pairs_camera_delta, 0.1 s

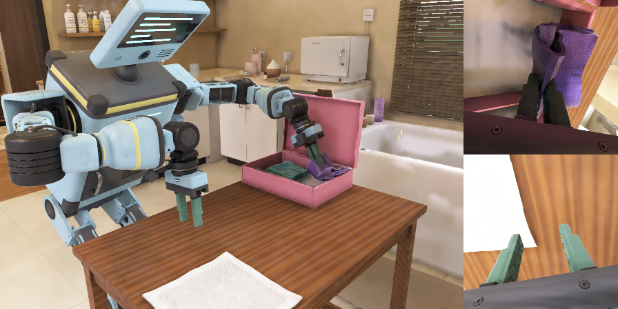R -101 158 963, 9 97 24, -68 -11 72, 46. L 307 25 1385, 38 92 -9, 57 -31 -76, 8. Base. Camera 1287, -3 -95 -31

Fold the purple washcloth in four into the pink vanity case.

R: position x=+0 y=+0 z=+0 | L: position x=-13 y=+11 z=+18 rotation rx=-0.4 ry=+0.1 rz=-0.3 grip=-3 | base forward=+0 left=+0 turn_left=+0.0
